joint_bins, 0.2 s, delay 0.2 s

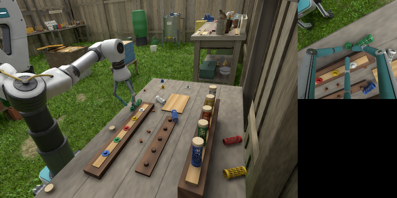R joints 54 -6 -83 91 49 -96 57, 440 240 851, 8 6 -99, 82 56 10, 31, tips 0 -22 200, 19 11 200, -19 11 200. Torso joints 428. Base. Camera 884 -370 1303, -41 76 -51, 90 43 -9

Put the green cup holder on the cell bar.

126 128 126 126 126 131 127 44 128 128 128 128 128 128 128 128 128 128 128 128 128
